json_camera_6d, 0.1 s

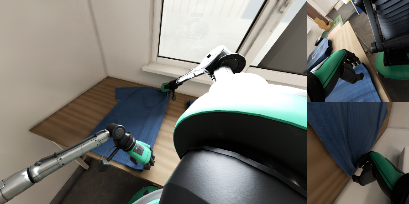R 125 -89 896, 36 12 93, -93 -1 36, 33, tips 15 23 124, 21 71 125, 4 71 125, -13 72 121, -28 74 109. L -56 283 464, -8 74 66, -96 -25 16, 33, tips 15 -23 124, 21 -71 126, 4 -71 126, -13 -71 121, -27 -73 109. Base. Head -48 38. Camera 1337, 7 -75 -66
{"right": {"position": [0.125, -0.089, 0.896], "rotation": [-0.054, 0.993, -0.109, -0.932, -0.011, 0.361], "gripper": 0.033, "thumb": [0.015, 0.023, 0.124], "index": [0.021, 0.071, 0.125], "middle": [0.004, 0.071, 0.125], "ring": [-0.013, 0.072, 0.121], "little": [-0.028, 0.074, 0.109]}, "left": {"position": [-0.056, 0.283, 0.464], "rotation": [-0.286, 0.622, -0.729, -0.955, -0.247, 0.164], "gripper": 0.033, "thumb": [0.015, -0.023, 0.124], "index": [0.021, -0.071, 0.126], "middle": [0.004, -0.071, 0.126], "ring": [-0.013, -0.071, 0.121], "little": [-0.027, -0.073, 0.109]}, "base": [0.000, 0.000, 0.000], "head": [-0.836, 0.663]}

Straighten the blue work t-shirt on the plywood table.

{"right": {"position": [0.125, -0.095, 0.888], "rotation": [-0.078, 0.991, -0.111, -0.936, -0.034, 0.351], "gripper": 0.041, "thumb": [0.015, 0.017, 0.124], "index": [0.021, 0.077, 0.125], "middle": [0.004, 0.077, 0.125], "ring": [-0.013, 0.078, 0.121], "little": [-0.028, 0.080, 0.109]}, "left": {"position": [-0.054, 0.278, 0.460], "rotation": [-0.287, 0.622, -0.729, -0.955, -0.248, 0.164], "gripper": 0.040, "thumb": [0.015, -0.017, 0.124], "index": [0.021, -0.077, 0.125], "middle": [0.004, -0.077, 0.126], "ring": [-0.013, -0.077, 0.121], "little": [-0.027, -0.079, 0.109]}, "base": [0.000, 0.000, 0.000], "head": [-0.835, 0.663]}
